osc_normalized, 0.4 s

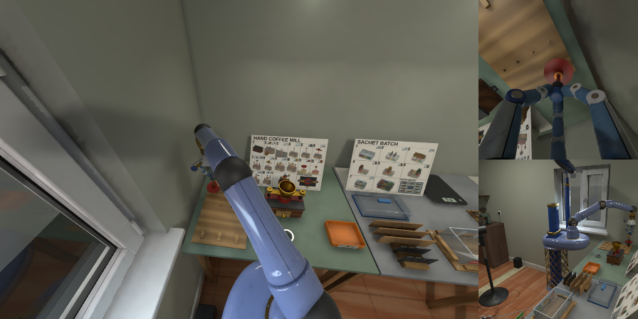R 601 292 163, 0 -3 -100, 91 41 -2, 14, tips 0 -17 146, 12 7 145, -12 7 145. Base. Head 0 42. Camera 24 151 783, 74 0 -67, 0 -100 0

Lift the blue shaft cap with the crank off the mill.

[0.003, -0.003, -0.019, 0.000, 0.000, 0.000, 1.00, 0.006, -0.126, 0.078, 0.107, 0.081, 0.091, -0.123, 0.092, 0.106, 0.000, 0.000, 0.000, 0.000, 0.000]
